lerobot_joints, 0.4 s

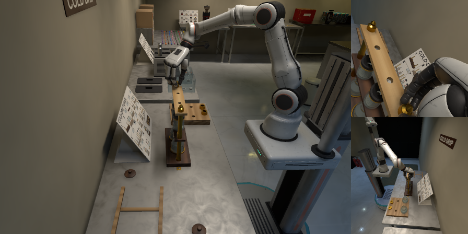R joints 48 23 89 14 85 -127, 529 -319 353, -1 0 -100, 76 65 -1, 16, tips 23 48 176, 34 86 177, 8 86 177, -14 57 89, -30 57 80. Torso joints 553. Base. Camera 622 829 840, -7 -85 -53, -100 6 3
{"j1.pos": 47.7, "j2.pos": 22.8, "j3.pos": 89.3, "j4.pos": 14.4, "j5.pos": 84.8, "j6.pos": -126.8, "grip.pos": 12, "thumb_x.pos": 22.8, "thumb_y.pos": 48.5, "thumb_z.pos": 175.5, "index_x.pos": 33.7, "index_y.pos": 86.2, "index_z.pos": 177.3, "middle_x.pos": 8.2, "middle_y.pos": 85.8, "middle_z.pos": 176.6, "ring_x.pos": -13.8, "ring_y.pos": 57.1, "ring_z.pos": 89.0, "little_x.pos": -29.6, "little_y.pos": 56.5, "little_z.pos": 80.0, "t1.pos": 552.7, "forward.pos": 0.0, "left.pos": 0.0, "turn_left.pos": 0.0}

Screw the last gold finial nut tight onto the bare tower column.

{"j1.pos": 45.5, "j2.pos": 9.2, "j3.pos": 107.7, "j4.pos": 26.6, "j5.pos": 51.0, "j6.pos": -86.6, "grip.pos": 1, "thumb_x.pos": 25.0, "thumb_y.pos": 80.0, "thumb_z.pos": 163.7, "index_x.pos": 31.3, "index_y.pos": 70.0, "index_z.pos": 172.5, "middle_x.pos": 8.3, "middle_y.pos": 72.4, "middle_z.pos": 170.9, "ring_x.pos": -13.7, "ring_y.pos": 58.2, "ring_z.pos": 82.5, "little_x.pos": -29.7, "little_y.pos": 57.9, "little_z.pos": 75.7, "t1.pos": 552.6, "forward.pos": 0.0, "left.pos": 0.0, "turn_left.pos": 0.0}
